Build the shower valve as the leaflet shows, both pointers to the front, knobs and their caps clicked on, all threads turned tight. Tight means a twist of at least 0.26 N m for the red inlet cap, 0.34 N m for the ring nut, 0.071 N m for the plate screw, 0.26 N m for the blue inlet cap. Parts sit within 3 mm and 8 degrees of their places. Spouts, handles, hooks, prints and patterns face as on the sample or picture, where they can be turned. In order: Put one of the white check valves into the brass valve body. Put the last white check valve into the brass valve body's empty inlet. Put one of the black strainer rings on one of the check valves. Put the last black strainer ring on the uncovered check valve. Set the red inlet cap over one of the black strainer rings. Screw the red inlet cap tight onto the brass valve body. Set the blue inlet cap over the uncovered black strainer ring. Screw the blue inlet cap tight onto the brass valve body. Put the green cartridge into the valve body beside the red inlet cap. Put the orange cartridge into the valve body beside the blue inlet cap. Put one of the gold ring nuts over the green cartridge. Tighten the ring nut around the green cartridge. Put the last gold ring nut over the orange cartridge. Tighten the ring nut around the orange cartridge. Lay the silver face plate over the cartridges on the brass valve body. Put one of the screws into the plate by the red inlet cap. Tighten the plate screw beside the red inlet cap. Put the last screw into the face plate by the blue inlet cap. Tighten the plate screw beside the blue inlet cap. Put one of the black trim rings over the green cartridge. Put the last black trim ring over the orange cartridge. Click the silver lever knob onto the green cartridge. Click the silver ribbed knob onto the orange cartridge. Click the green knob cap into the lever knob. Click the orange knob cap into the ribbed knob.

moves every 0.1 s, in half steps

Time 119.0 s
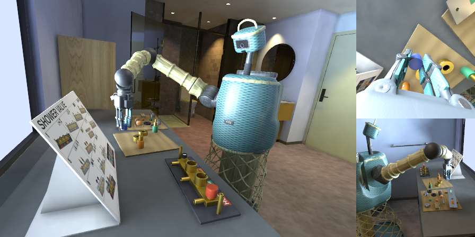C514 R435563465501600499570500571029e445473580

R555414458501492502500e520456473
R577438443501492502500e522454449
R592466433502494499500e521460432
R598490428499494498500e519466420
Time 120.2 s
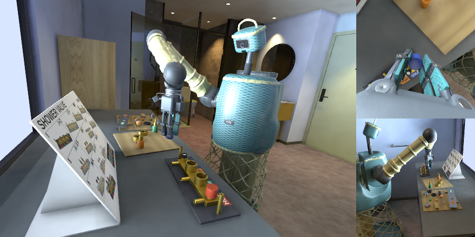C514 R497554419500600500557500582029e464454528

R585518437497494499500e536502418
R567522450497492499500e529506432
R551524462499492498500e519512447
R529526477499494498500
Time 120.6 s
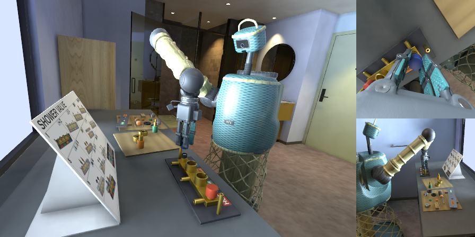C514 R511559409500600500553500585029e471455513

R513524489
R505512497
hold
hold
hold
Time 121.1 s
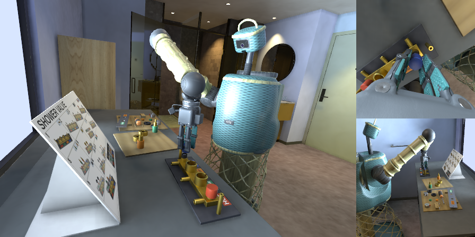C514 R512562408501600499552500585029e471456510

R498504501500498500500
R496510502
R496516502
R498518501
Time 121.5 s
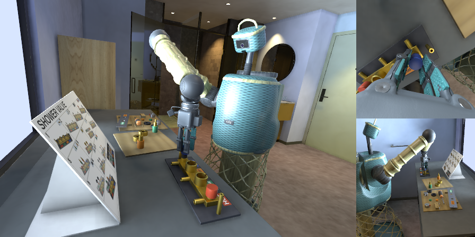C514 R511564408501600499551500586029e470457510

R502522499
R502522499
R500520500
R500516500
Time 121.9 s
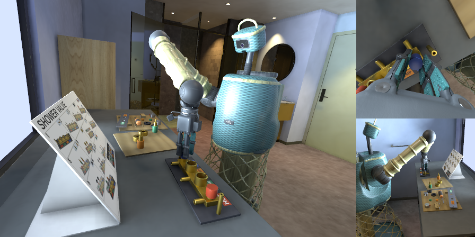C514 R511569408501600500551500586029e470458508

R500512500e494510496
R502510499
R502508499
hold
hold
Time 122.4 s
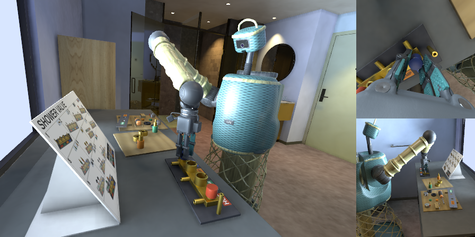C514 R511570408500600499552501586029e470459508

R502508499500546500500
R500508500500592500500e537462493
R500506500500606500500e545458492
R500506500502608499500
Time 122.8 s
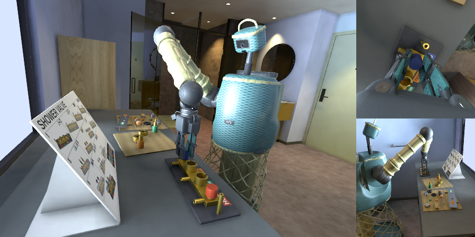C514 R511570408501600499593500538029e477453507

R500506500502608499500e562452486
R500504500502604499500
R500504500502582499500e549466487
R500504500503546501510
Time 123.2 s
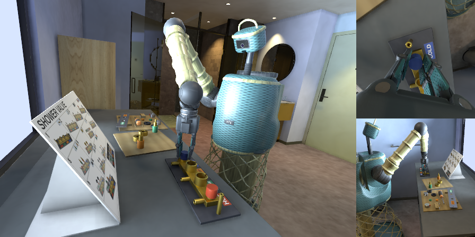C514 R512570408501600498596499472029e489443504

R500504500500482500506
R500502500500424500500e445538511
R501498502500398500500
R500498500500392500500
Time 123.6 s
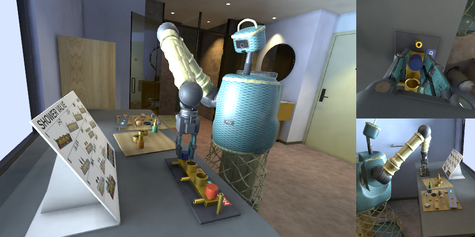C514 R511570408501600499596500528035e482448506

R504498498500392500500e441552511
R502500499500398500500
R498502501499420498500
R500500500500454500486
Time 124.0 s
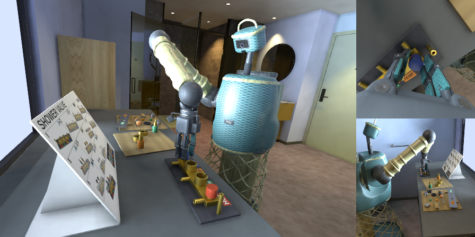C514 R511570408501600499558500581035e471458508

R504500498500520500500e505494497
R502500499500578500500
R501502502500604500500e547456491
R501502502502608499500
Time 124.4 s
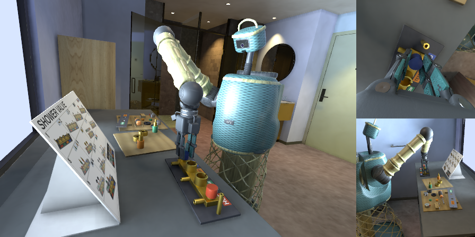C514 R511570408501600498593500538029e476453507

R501502502502608499500
R501502502503604501500e562454486
R501502502503582501500
R501502502502548499510
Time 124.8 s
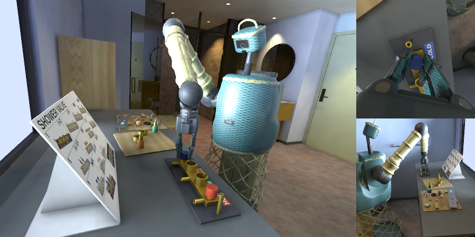C514 R511570408501600498596499472029e488443504

R501502502502482499505
R501502502500422500500e449536509
R501502502500398500500
R501502502500392500500e436554511
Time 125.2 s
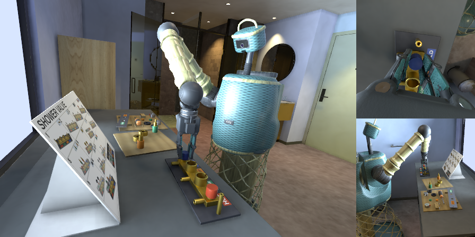C514 R511570408501600499596500526031e482448506

R503502501500390500500
R500500500500394500500e446552508
R500498500500420500500
R500500500500454500487
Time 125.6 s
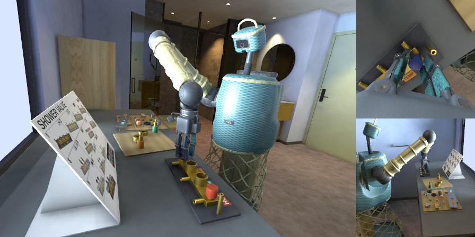C514 R511570408501600499558500581031e470459508

R502500499500520500500
R502500499500578500500e532468493
R500502500500602500500
R500502500502608499500e553454490
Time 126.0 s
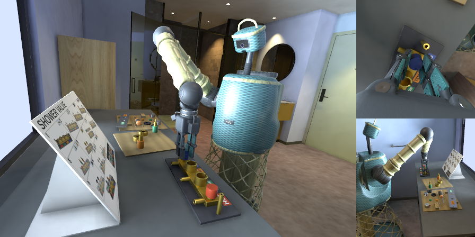C514 R511570408501600499588500547029e476453507

R501502502503610501490
R501502502503604501500e560456486
R500502500502580499500
R500502500502554499500
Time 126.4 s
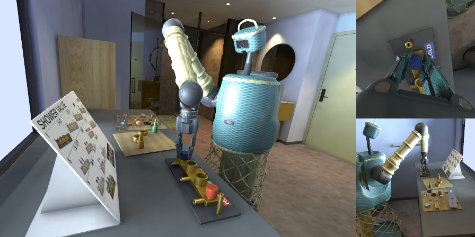C514 R512570408501600498597499476029e488444504

R500502500502528499500
hold
hold
R501502502502454499510
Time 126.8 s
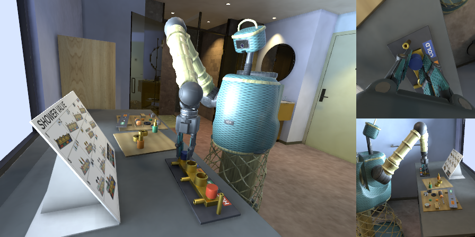C514 R512570408501600498595499468029e491442504

R501502502500408500506e436544511
R500500500500394500500
R499498498500392500500e436554511
R504498498500392500500
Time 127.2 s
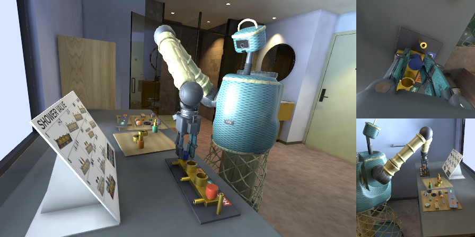C514 R512570408500600499588500547035e477452506

R502500499499398498500
R500500500499420498500e461540506
R500500500500454500487
R500500500500518500500
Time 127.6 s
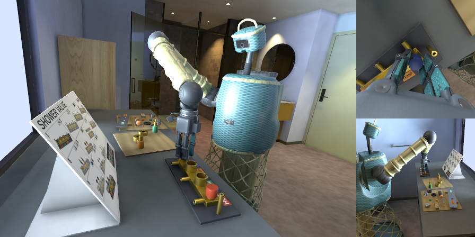C514 R511570408501600499558500581030e469460508

R502500499500578500500e535466494
R503502501501604502500
R502502499501608502500e555452489
R500502500503608501500
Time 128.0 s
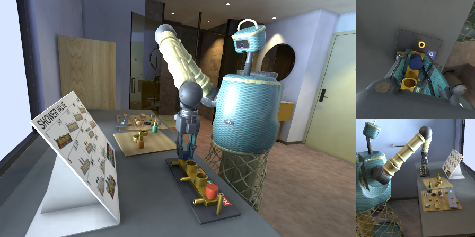C514 R511570408501600499598499518029e478451506

R500502500502604499490
R500502500501582502500e549464487
R500502500501546502510
R500502500500480500505
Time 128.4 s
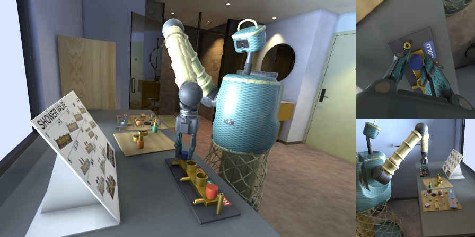C514 R511570408501600499596499472040e488444504

R502500499500422500500
R500498500500398500500e439546512
R500500500500392500500
R500500500500392500500e443552512
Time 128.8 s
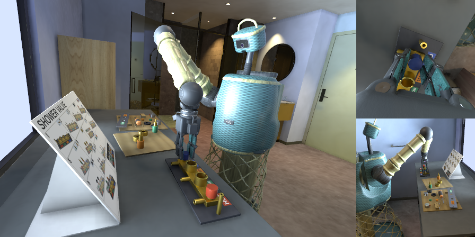C514 R511570408501600499593499537035e477452506

R502500499500398500500
R500500500500420500500
R502500499500454500487
R502500499500518500500e503496501
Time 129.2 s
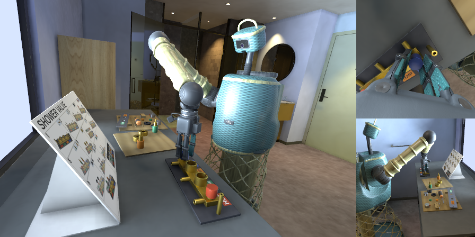C514 R511570408501600500558500581030e470460507

R500500500500578500500
R500500500500604500500e543454493
R501500502500608500500
R501500502500610500500e557450490
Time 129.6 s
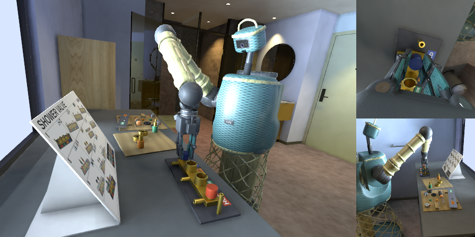C514 R511570408501600499596499528029e478451506

R501500502503604501490
R501500502503580501500
R501500502501546502510e528480493
R501500502500482500506
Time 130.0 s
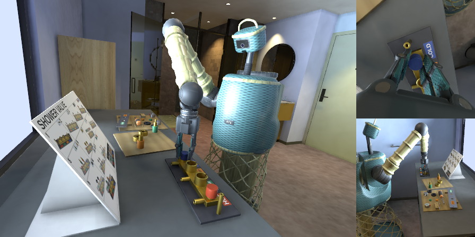C514 R512570408501600498596499472039e488444504

R500500500502422499500
R498500501500396500500e441548511
R502500499500392500500
R502500499500392500500e446552508
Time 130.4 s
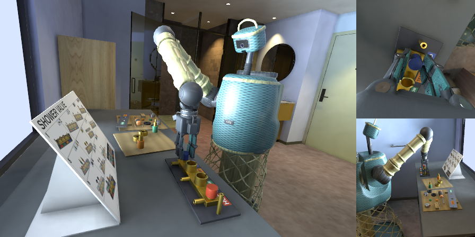C514 R512570408501600499588499547035e477453506

R502500499500398500500
R500500500500422500500e463538507
R502498499498456501487
R500500500500518500500
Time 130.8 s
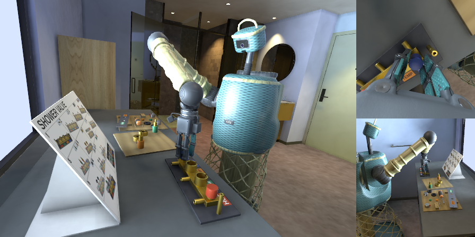C514 R511570408501600499559500581030e469461508

R500500500500578500500e531466496
R500500500500604500500
R500502500502608499500e553452490
R501502502503610501500e558450487
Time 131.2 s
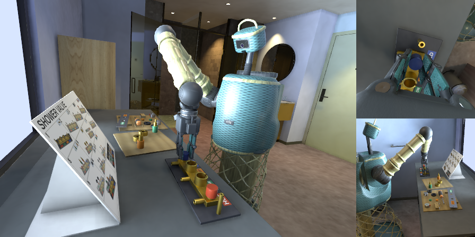C514 R511570408501600499598499518029e478452506

R501502502503604501490
R501502502502582499500
R501502502502554499500e531480491
R501502502503526501500
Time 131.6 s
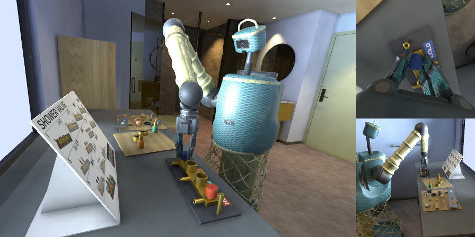C514 R512570408501600498594499465029e488443504

hold
hold
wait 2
R501502502502454499510
R501502502502408499506e439544512
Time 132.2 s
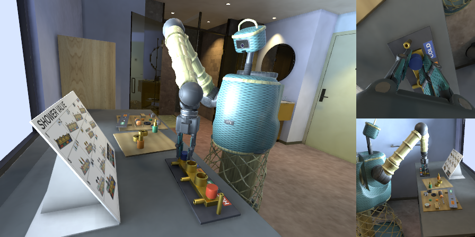C514 R512570408501600498597499477031e487445505

R500500500500392500500
R501500497500392500500e438552510
R504500498500392500500
R500500500500398500500e451550508
